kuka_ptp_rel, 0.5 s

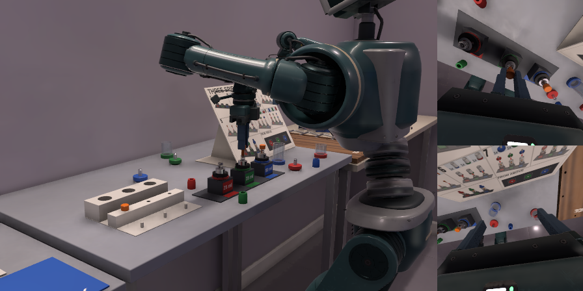R joints 96 65 -78 108 -82 106 -136, 419 -317 217, 0 0 -100, -1 -100 0, 110. L joints 104 21 -102 113 -81 79 -76, 361 30 121, 0 0 -100, 26 -97 0, 17. Torso joints 406. Base. Camera -346 1084 406, 59 -78 -22, -80 -60 0

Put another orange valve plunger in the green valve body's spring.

L: PTP_REL {A1 -1.28, A2 -0.23, A3 -1.06, A4 0.00, A5 -1.70, A6 -1.02, A7 0.35}
L: GRIP(0.5)
